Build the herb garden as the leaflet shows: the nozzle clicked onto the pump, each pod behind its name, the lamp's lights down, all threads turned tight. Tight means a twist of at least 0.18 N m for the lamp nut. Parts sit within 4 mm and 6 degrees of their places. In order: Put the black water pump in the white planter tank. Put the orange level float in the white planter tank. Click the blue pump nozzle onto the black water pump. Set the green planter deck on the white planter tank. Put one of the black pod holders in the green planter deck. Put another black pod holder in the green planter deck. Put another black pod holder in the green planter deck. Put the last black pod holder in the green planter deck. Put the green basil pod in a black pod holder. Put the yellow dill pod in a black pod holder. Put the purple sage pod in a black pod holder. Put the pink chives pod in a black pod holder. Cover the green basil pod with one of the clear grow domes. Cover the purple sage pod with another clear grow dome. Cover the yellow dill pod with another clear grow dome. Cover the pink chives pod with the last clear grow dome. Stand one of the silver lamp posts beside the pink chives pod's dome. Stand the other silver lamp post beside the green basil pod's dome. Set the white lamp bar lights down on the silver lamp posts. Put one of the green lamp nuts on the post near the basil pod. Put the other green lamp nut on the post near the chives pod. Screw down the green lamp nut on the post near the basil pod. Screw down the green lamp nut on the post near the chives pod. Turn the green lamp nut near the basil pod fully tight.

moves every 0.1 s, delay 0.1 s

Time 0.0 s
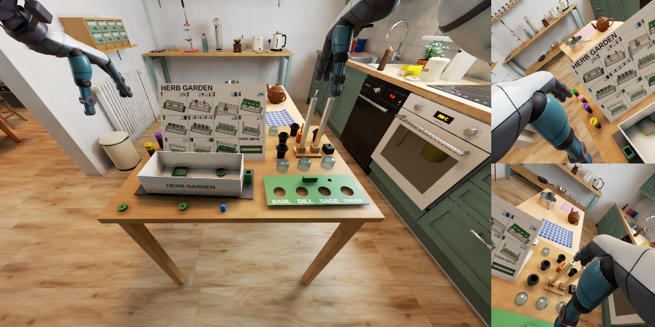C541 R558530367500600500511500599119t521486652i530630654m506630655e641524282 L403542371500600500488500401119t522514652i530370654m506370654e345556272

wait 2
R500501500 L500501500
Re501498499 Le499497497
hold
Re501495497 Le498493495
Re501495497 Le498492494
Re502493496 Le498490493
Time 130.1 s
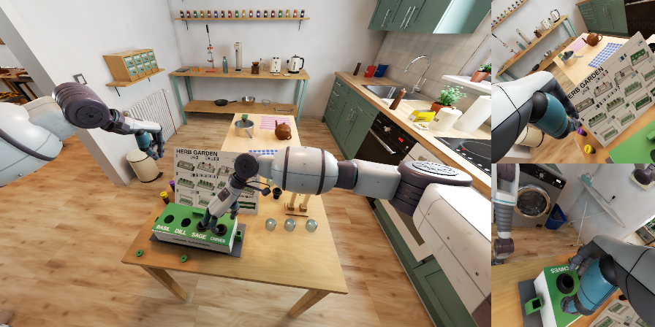C541 R485642333494600503418497443057t522519653i534596655m509597654e614573311 L421592371499600501468500405000t520451652i526435655m509446586e337561262

R546492532499506499500e526492486
R546493534499507499500e524492487
R544492534499508499500e522492488
R543493535500508499500e519492489
R543494536500508498500e516492490
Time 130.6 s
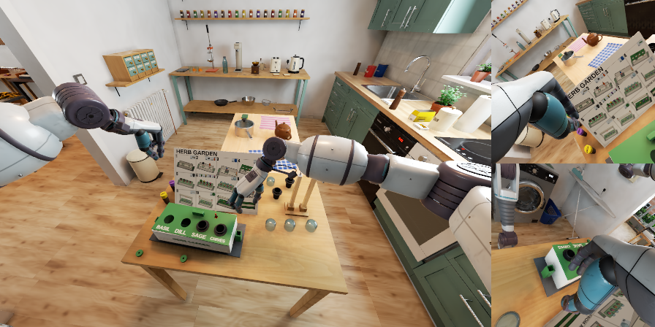C541 R509637350495600502412496453056t522520653i534596655m509597654e626569303 L421592371499600501468500405000t520451652i526435655m509446586e337561262

R544494537500509498500e513492491
R543495537499509498500e511493492
R543496537499509499500e508494494
R541498538500509499500e505496497
R541499539500509498500e502496499
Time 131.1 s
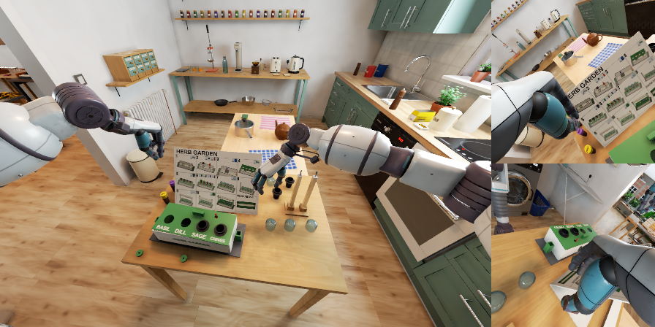C541 R530635369497600502406497467056t522520653i534596655m509597654e631566300 L421592371499600501468500405000t520451652i526435655m509446586e337561262

R540500539500509498500e499497502
R539501541500509499500e495498505
R538504542500508499500e490500508
R536510543500507498500e485502512
R533516542500506498500e479505515
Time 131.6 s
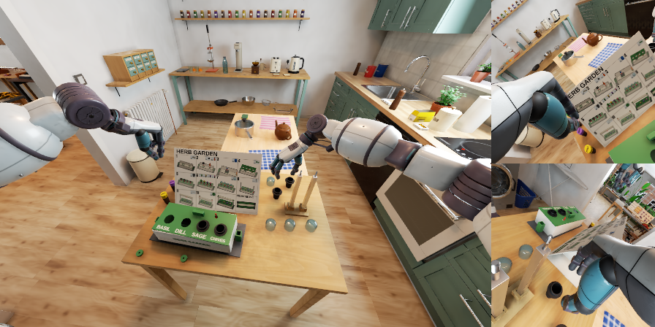C541 R554636393498600501401499483056t522520653i534596655m509597654e627566303 L421593371499600501468500405000t520451652i526435655m509446586e337561263

R525527536500505499500e476511515
R516533528500504499500e476514513
R508536515e481516509
R502529505e489513503
R500515501
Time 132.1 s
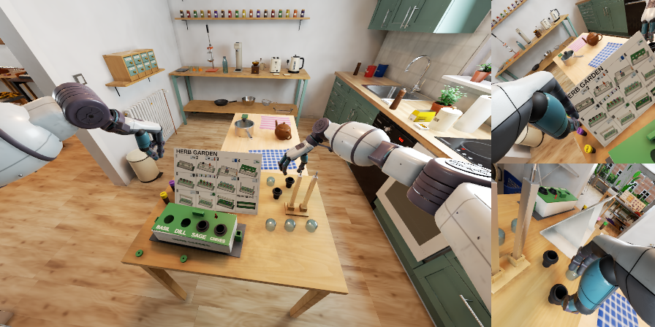C541 R564650406499600499400499490056t522520653i534596655m509597654e617572309 L421592370499600500468500405000t520451652i526435655m509446586e337561262

R499507499501500499500
hold
R499500500
hold
hold
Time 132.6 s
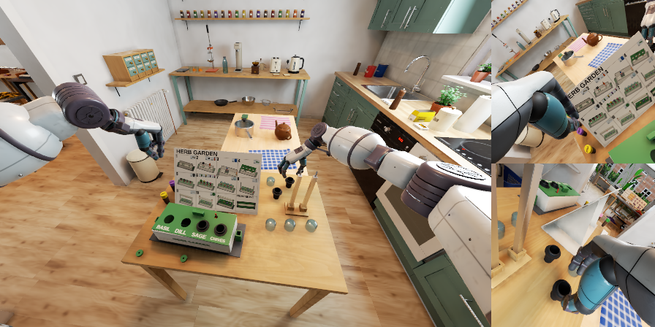C541 R564653406500600500400500491056t522520653i534596655m509597654e616573309 L421592371499600501468500405000t520451652i526435655m509446586e337561262

R500506500t500497500i500503500m500502500
R501512500
R501517500
R501517500
R500516500
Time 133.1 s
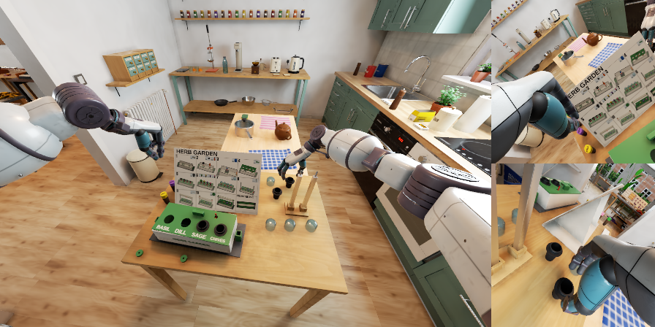C541 R564658407500600500400500490060t522518653i534599655m509598654e614577309 L421592371499600501468500405000t520451652i526435655m509446586e337561262

R500513500
R500507500
hold
hold
Rt500502500i500498500m500498500
Rt500506500i500495500m500495500
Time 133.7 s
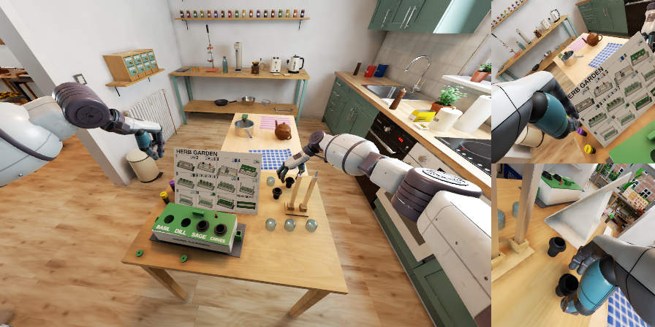C541 R564663406500600500400500490061t522517653i534599655m509598654e613578309 L421592371499600501468500405000t520451652i526435655m509446586e337561262

Ri500494500
Rt500505500i500494500m500495500
Rt500504500i500494500m500495500
Rt500504500i500494500m500495500
Rt500504500i500494500m500495500
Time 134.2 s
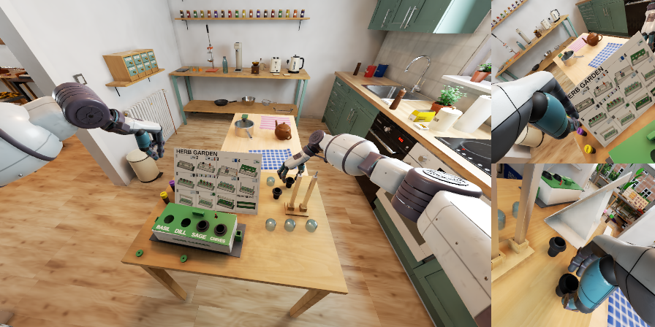C541 R564663406500600500400500490045t522525653i534590655m509590654e613578309 L421592371499600501468500405000t520451652i526435655m509446586e337561262

Rt499504500i500494500m500495500
Rt499504500i500494500m500495500
Rt500505500i500493500m500495500
Rt500501500i500493500m499500500
Ri499495500
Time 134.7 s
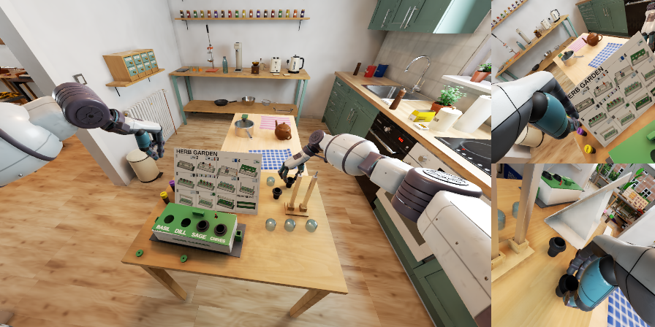C541 R564663406500600500400500490034t521528654i534582655m509585655e613578309 L421592371499600501468500405000t520451652i526435655m509446586e337561262

Rt501507499i499496499m500497499
Rt501513498i499495498m500495499
R500500500t502516496i499494497m500494498 Lt501497500
R500491500t501514497
R499480499i499493498e509487498
